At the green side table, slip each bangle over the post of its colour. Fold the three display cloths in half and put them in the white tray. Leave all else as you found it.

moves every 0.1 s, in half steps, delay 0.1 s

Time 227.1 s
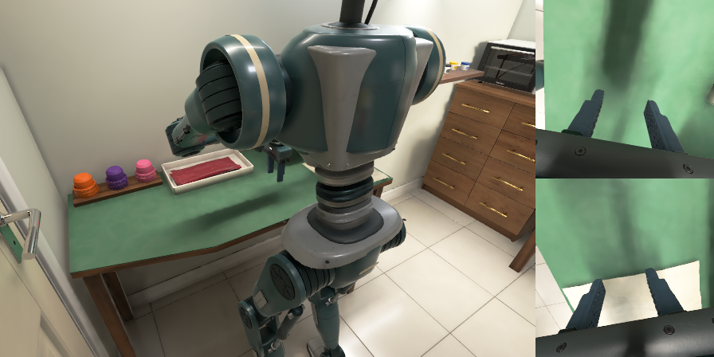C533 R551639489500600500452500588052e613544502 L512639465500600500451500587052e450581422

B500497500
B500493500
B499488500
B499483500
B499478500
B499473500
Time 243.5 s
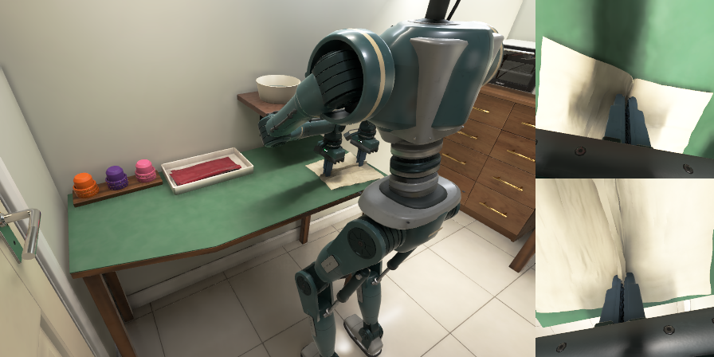C533 R603656520500600500451500587002e660555531 L565657497501600500452500588002e508588450

R503488499 L496488499
R502478501 L498478499
R502472501 L500472500
R500466500 L500466500
R500462500503500499500e509476501 L500462500501500503500
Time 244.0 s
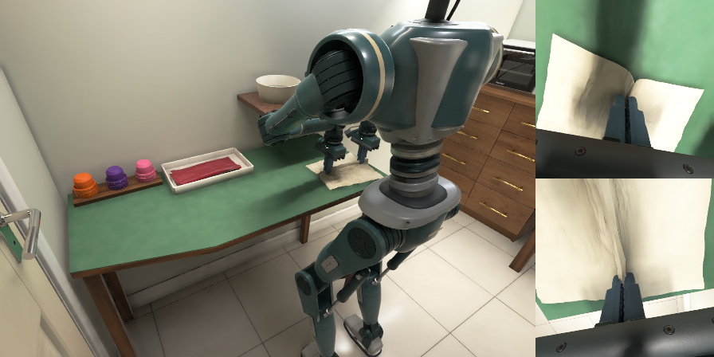C533 R603652520500600500451500587002e663552531 L565652497499600500451499587003e507586451

R500456500 L498456499
R500452500502500501500 L500452500502500501500
R500450500502500501500 L501450498502500501500e486478510
R497448501 L499448497503500502500
R498446499504500501500 L497446498503500502500
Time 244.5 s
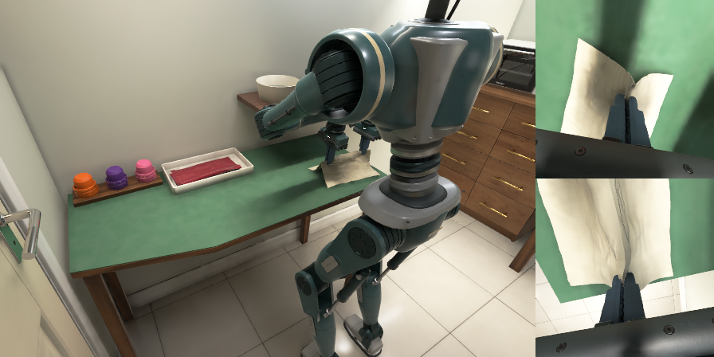C533 R603638520499600502451498587002e667545530 L565638497498600503451497587003e504581454

R497446498 L495446497503500502500
R495446497503500502500 L495446497503500502500
R492448497503500502500 L493448496503500502500
R492450494503500502500 L492450494503500502500
R487454494504500501500 L490452493503500502500
